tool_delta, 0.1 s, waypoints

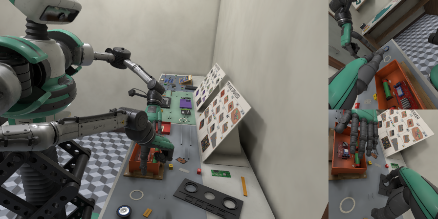R -8 418 575, 0 100 0, 68 0 73, 47, tips 15 5 124, 15 90 125, 6 43 74, -10 40 66, -21 39 60. L -46 442 780, -1 99 -17, 9 17 98, 27, tips 58 -103 75, 26 -141 100, 4 -147 107, -18 -142 101, -41 -115 92. Base. Camera 1347, 2 37 93, 100 -5 0

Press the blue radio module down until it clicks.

R500500500500500500501t500500500i500500500m500501498r500500500l500500500 L499500500500500500482t496514508i492537522m499545515r501526512l501507503 B500500500
